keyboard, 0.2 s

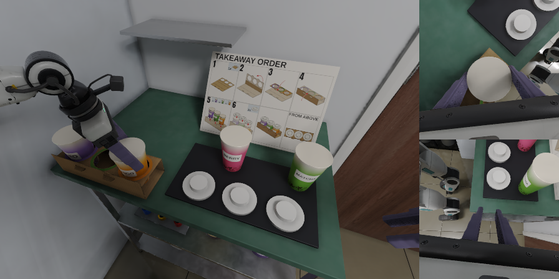R 346 366 139, -45 87 21, 42 0 91, 30. L -214 391 354, 24 96 14, 52 0 -86, 91. Base. Head 14 44. Camera 509, 0 69 72, 100 0 0

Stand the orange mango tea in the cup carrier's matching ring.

L> f6 x3
